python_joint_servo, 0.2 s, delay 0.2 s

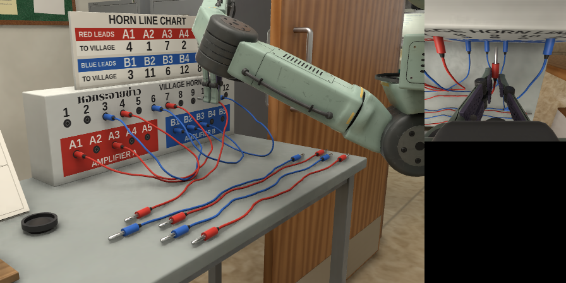R joints -30 114 79 79 -110 -102 -53, 770 -125 155, 6 -1 -100, 0 -100 1, 12. Torso joints 547. Base. Camera 31 766 324, 62 -74 -25, -77 -64 -1
arm.servo_j([-0.531, 1.993, 1.385, 1.376, -1.919, -1.778, -0.925])
arm.gripper.move(0.012)
torso.move(0.547)
base.move(0.000, 0.000, 0.000)

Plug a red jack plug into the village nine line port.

arm.servo_j([-0.526, 1.981, 1.397, 1.373, -1.904, -1.767, -0.934])
arm.gripper.move(0.000)
